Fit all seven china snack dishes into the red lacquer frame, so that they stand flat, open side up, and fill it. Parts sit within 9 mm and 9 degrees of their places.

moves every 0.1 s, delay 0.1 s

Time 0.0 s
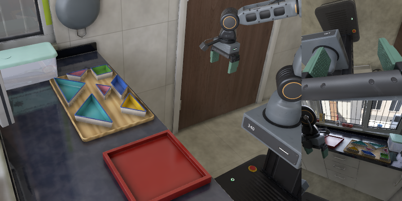C534 R573662548501600500445500584094e653593529

hold
B500500497
B500500488
B500500474
B500500461
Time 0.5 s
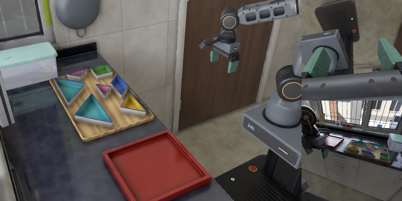C534 R574662549501600500447500585094e653593529

R500500501 B500500450
B500500441
B500500433
B500500426
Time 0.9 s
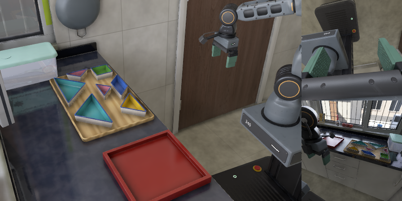C534 R576662562500600500461500592094e652593529

B500500422
B500500422
B500500422
B500500424
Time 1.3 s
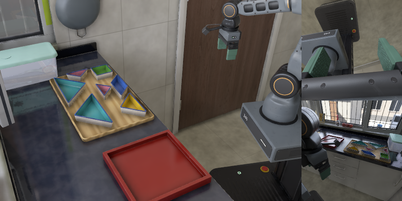C534 R583662578500600500483500598094e649593529

B500500429
B500500436
B500500445
B500500455
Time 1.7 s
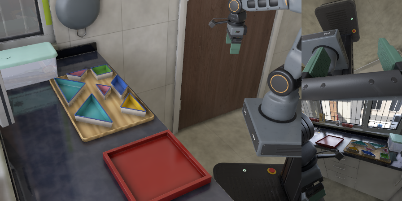C534 R592662591500600500503500600094e647593530

B500500467
B500500479
B501500491
R499500499 B507500499
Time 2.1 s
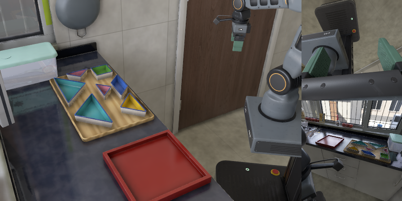C534 R597662597500600499512500599094e646593530

B518500501
B531500501
B543500500
B553500500
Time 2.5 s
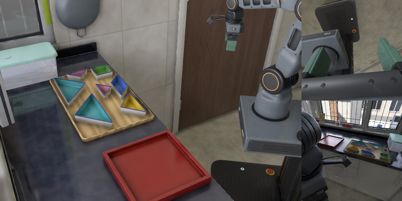C534 R587662597500600500512500599094e639593531

B559500500
B563500500
B565500500
B562500500
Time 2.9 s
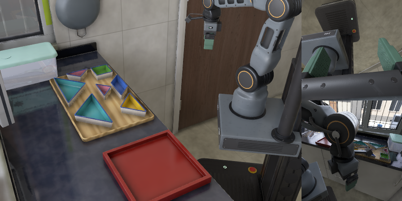C534 R562662601500600500512500599094e615593534

B557500500
B549500499
B540500499
B528500500
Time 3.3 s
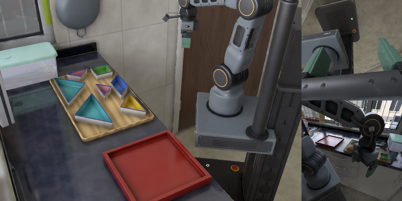C534 R539662604500600500512500599094e590593537

B514500500
hold
hold
hold
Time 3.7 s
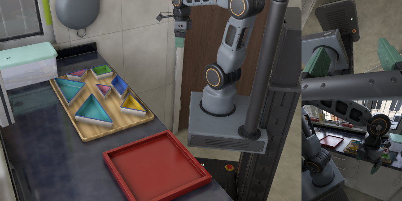C534 R534662604500600500512500599094e583593538

hold
hold
R493502496500502500460
R484505491500505500460
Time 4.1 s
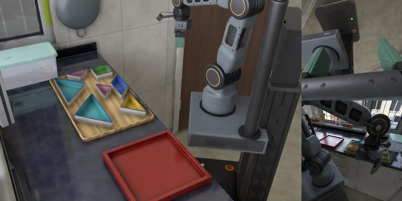C534 R533662604500600500512500599094e583593538

R474508486501508500460
R467509482501510500460
R461511478501511500460
R457512477501512500460
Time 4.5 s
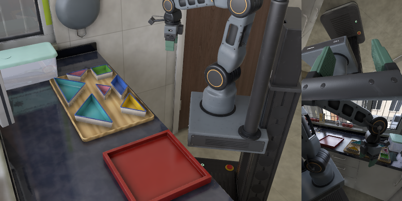C534 R522665598501600501525499597067e582593542

R455513476501513500460
R455513475501514501467
R455513474501514501500
R455512475501514500500
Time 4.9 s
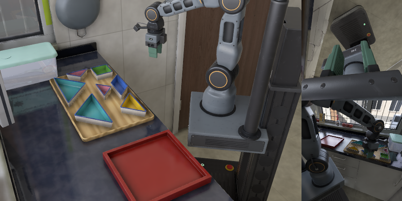C534 R503671587502600503543497590031e575592550

R455513475500514500500
R455513475500513500500
R455513475501513500500
R455513475501513500500
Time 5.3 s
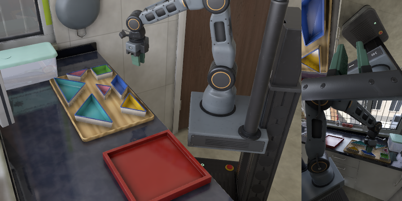C534 R484676577504600504560495580021e560593554

R455513476500514500500
R456512476500514500500
R455513475501514500500
R456513475501513500500
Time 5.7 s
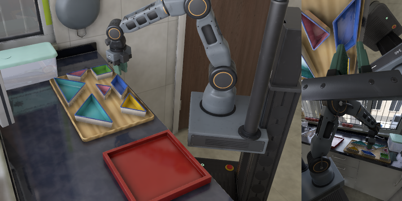C534 R466681566506600504575493566021e543598554

R459512478500512500500
R464510480500511500500
R471508485500509500500
R479506489500506500500
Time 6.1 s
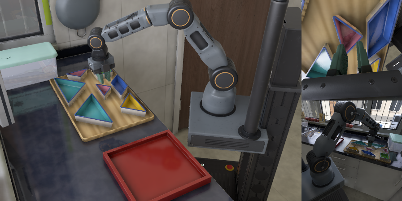C534 R449686557508600504585491552021e527608552

R489503495500503500500
hold
hold
R500500500
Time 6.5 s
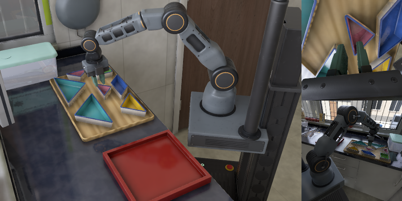C534 R445687555508600504587491549021e522612551

hold
R500506501
R500516503
R500522504
R500521502
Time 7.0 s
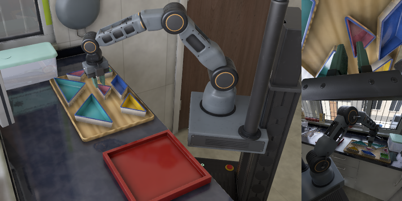C534 R445690555508600504587491549021e521612551

R500516501
R500512500
R500507500
hold
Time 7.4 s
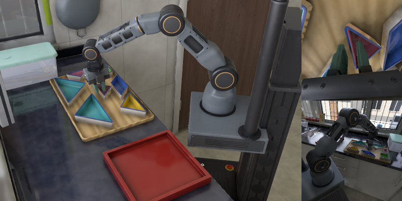C534 R445698556508600504587491549021e519614551

hold
R500500500500500500479
hold
hold
hold
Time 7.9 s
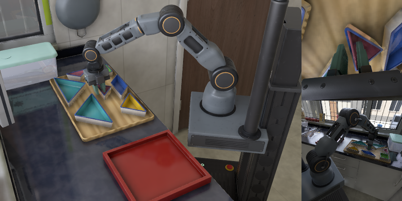C534 R445699556508600504587491549016e519615551

hold
hold
hold
hold
R500493500
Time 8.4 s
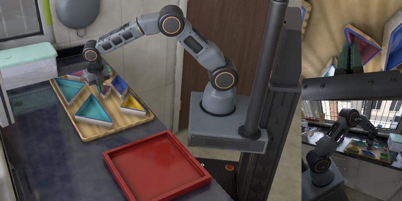C534 R445699556508600504587491549003e519615551

R500485500
R500476500
R501472499
R504475492
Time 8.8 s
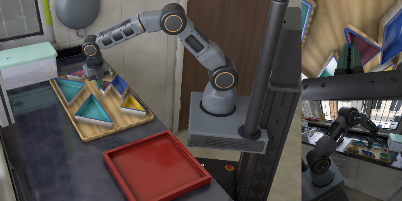C534 R445691556508600504587491549003e520613551

R507480482
R512486470
R515489461
R518492454
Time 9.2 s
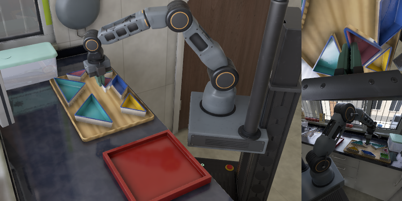C534 R449684546508600504587491549003e525609548

R520496450
R520498448
R520499448
R521500448
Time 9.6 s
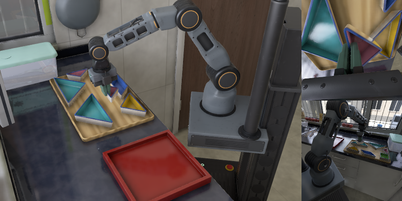C534 R457682525508600505587491549003e531605541

R521500447
R521500448
R520500448
R521499447
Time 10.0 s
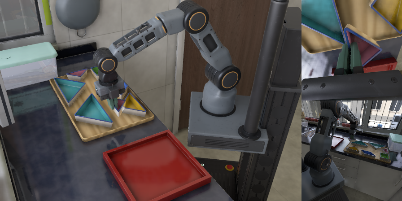C534 R466682503508600505587491549003e535604534

R521499448
R521500449
R520500448
R520500448
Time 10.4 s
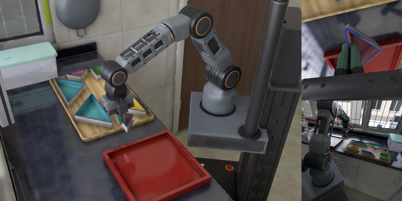C534 R475682481508600505587491549003e537605525

R520501448
R521502448
R521502449
R519503453
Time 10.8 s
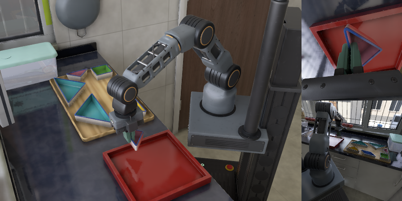C534 R484683458508600505587491549003e538610515

R516504458
R513505467
R509505476
R505503488
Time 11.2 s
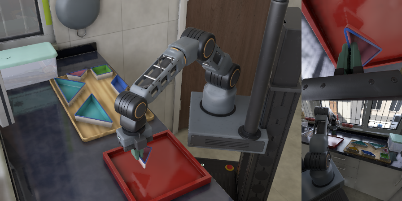C534 R491684442508600505587491549003e538617505

hold
hold
hold
hold
hold
